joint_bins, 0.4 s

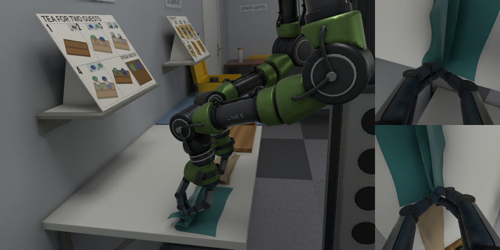R joints -42 -15 91 12 -89 44, 297 -48 54, 39 -3 -92, 92 -4 39, 0, tips 0 -4 145, 12 5 147, -12 5 146. L joints -19 -21 96 5 -91 16, 307 149 54, 38 -1 -92, -92 4 -38, 0, tips 0 6 144, 12 -1 146, -12 -3 147. Torso joints 837. Base. Camera 92 865 511, 26 -92 -29, -97 -25 -7

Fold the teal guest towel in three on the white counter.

63 114 118 98 180 197 0 128 128 128 128 128 128 128 128 128 80 100 123 115 201 177 0 128 128 128 128 128 128 128 128 128 128 128 128 128
